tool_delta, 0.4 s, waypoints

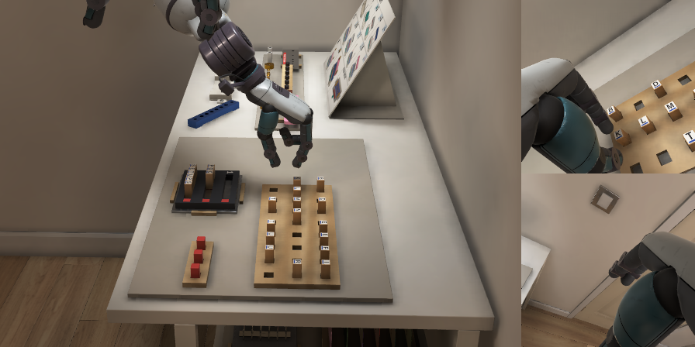R -133 246 900, 0 100 0, 98 0 -21, 119, tips 21 -14 152, 30 130 154, 6 130 155. L 47 676 1403, 0 100 2, -100 0 0, 10, tips 21 -36 153, 23 -79 155, 9 -54 92. Camera 768, 0 45 89, 100 1 0

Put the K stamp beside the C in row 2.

R500500500500500500500i500500500m500500500 L502478515501501501499t500500500i500501500m500500500
